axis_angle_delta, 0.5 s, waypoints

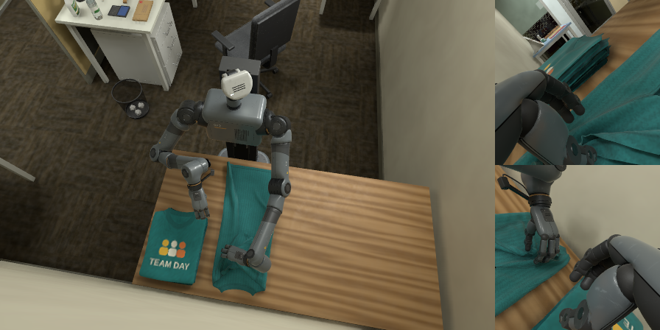R 499 -65 211, 15 6 -99, 92 37 17, 36, tips 17 20 123, 26 73 125, 6 73 125, -15 73 121. L 646 86 39, -4 -27 -96, 16 95 -28, 42, tips 17 -17 124, 26 -76 125, 6 -76 125, -15 -76 121. Base. Camera 837 198 1557, -41 -7 -91, -17 99 0

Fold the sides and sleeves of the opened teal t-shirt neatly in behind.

right position: 0.0 0.0 0.0; gripper: 3.6; thumb: 0.0 0.0 0.0; index: 0.0 0.0 -0.1; middle: 0.0 0.0 0.0; ring: 0.0 0.0 0.0
left position: -2.7 -5.4 0.5; rotation: 0.10 -0.06 -0.99 1.4; thumb: 0.0 0.0 0.0; index: 0.0 0.0 0.0; middle: 0.0 0.0 0.0; ring: 0.0 0.0 0.1
base: 0.0 0.0 0.0
